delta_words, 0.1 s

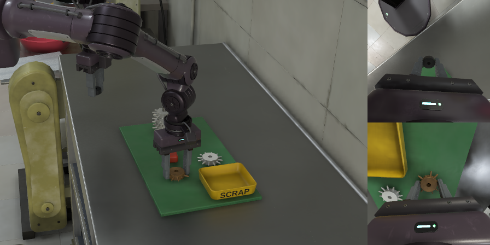R 6 847 1321, 0 100 1, -90 0 -43, 45. L -225 736 1559, 0 100 0, 43 0 91, 30. Base. Camera 872, 1 47 88, 100 -3 0

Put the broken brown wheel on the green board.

R down 1 open 11 L right 0 close 29 B500500500
